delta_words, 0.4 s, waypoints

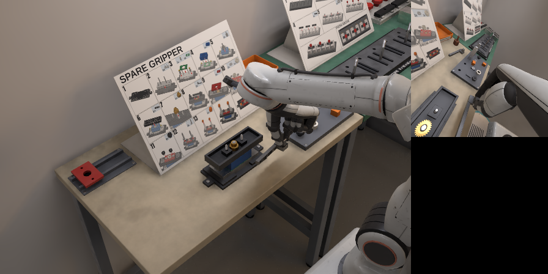R 179 848 929, 0 100 0, 74 0 68, 0, tips 20 52 176, 23 78 178, 9 64 90, -14 60 80, -31 59 73. Base. Camera 942, -3 67 74, 100 4 0

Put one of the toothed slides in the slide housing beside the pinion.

R left 15 up 48 away 6 tipnear 1 cw 1 tipright 1t505525491i504476490m500500499r500500500l501500500 B500500500
